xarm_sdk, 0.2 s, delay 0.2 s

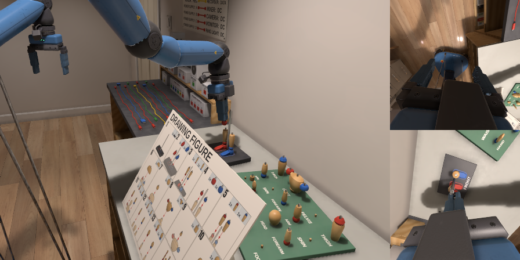R 454 -605 927, -11 -13 -99, -80 60 1, 5. L 512 13 1061, 0 0 -100, 0 -100 0, 94. Base. Camera -553 -503 1325, 91 0 -41, 1 -100 3
right.set_servo_cartesian([454.1, -604.7, 927.4, 179.7, -9.8, -126.6])
right.set_gripper_position(41)
left.set_servo_cartesian([512.4, 13.2, 1060.8, 180.0, -0.1, 0.0])
left.set_gripper_position(850)
base.move(0.0, 0.0, 0.0)

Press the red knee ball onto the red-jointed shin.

right.set_servo_cartesian([461.3, -611.6, 924.1, 179.9, -10.1, -124.3])
right.set_gripper_position(4)
left.set_servo_cartesian([511.9, 13.4, 1061.1, 180.0, -0.1, 0.0])
base.move(0.0, 0.1, 0.0)
